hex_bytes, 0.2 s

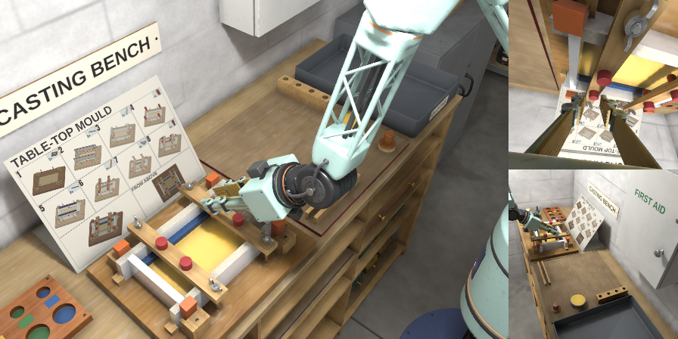R -91 857 785, -65 62 44, -56 0 -83, 36. Camera 996, 0 70 72, 100 0 0

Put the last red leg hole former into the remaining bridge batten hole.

7057C87627FA81880ACB7
